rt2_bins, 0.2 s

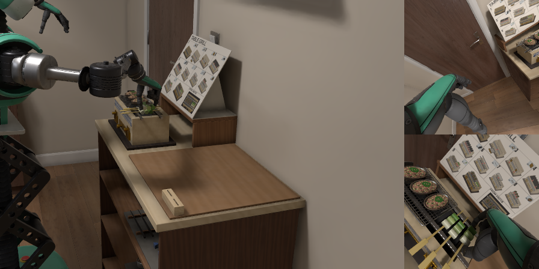R 542 -120 979, 0 1 -100, 99 13 0, 32, tips 15 14 124, 15 78 125, 6 45 62, -10 42 56, -22 41 51. L 364 497 1188, 0 0 -100, -100 0 0, 96, tips 15 12 123, 21 -106 124, 4 -106 125, -13 -107 122, -28 -104 102. Base. Camera -258 -1741 1525, 51 79 -34, 85 -53 5

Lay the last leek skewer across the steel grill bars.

0 129 128 121 126 128 125 210 128 128 128 128 128 128 128 128 128 128 128 128 128 128 128 128 128 128 128 128 128 0 128 128 128 128 128 128 128 128 128 128 128 128 128 128 128 128 128 128
